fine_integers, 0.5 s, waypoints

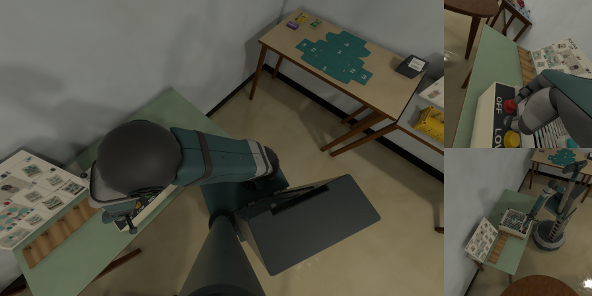R 109 545 883, 0 1 -100, 12 99 1, 17, tips 15 24 124, 15 70 125, 6 43 73. Base. Camera -8 152 1573, 34 -13 -93, -37 -93 0
10935,54549,88333,1858,31360,91,1719,1473,2424,12410,1520,6956,12530,612,4330,7263,0,0,0

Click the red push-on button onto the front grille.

10863,54055,86562,1862,31356,72,1788,1486,2345,12378,1510,6959,12524,664,4277,7302,6,0,2
